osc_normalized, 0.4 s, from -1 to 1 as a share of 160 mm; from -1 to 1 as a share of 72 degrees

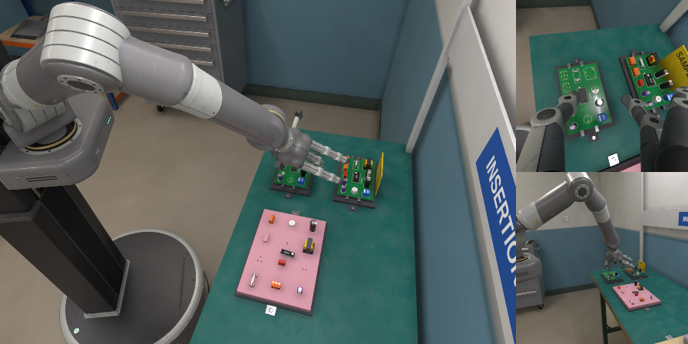R 702 35 99, 42 41 -81, 79 -61 10, 74, tips 0 -52 184, 30 122 159, 0 46 186, -30 125 157. Camera 539 -675 811, 2 69 -73, 100 -8 -4

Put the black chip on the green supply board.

[0.000, 0.000, 0.000, 0.000, 0.000, 0.000, 0.34, 0.000, 0.025, -0.032, 0.000, 0.000, 0.000, 0.000, -0.019, -0.042, 0.000, 0.000, 0.000]
